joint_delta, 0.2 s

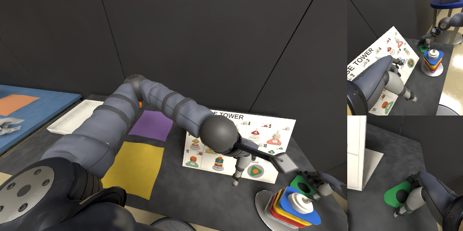R joints 49 69 -68 88 89 -33 10, 562 -369 14, -2 31 -95, 99 10 1, 71, tips 15 -12 123, 15 105 124, 6 43 75, -10 40 66, -22 39 59. L joints 92 24 -84 132 58 -76 99, 368 -71 223, -12 -32 -94, -94 35 0, 72, tips 15 12 123, 15 -106 124, 6 -43 74, -10 -40 66, -21 -39 60. Torso joints 687. Base. Head 30 42. Camera 123 42 585, 64 37 -67, 50 -87 0

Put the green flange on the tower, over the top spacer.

R498499499500498503501501t500499500i500501500m500500500r500500500l500500500 L500500500500500500500501t500500500i500500500m500500500r500500500l500500500 B500500500
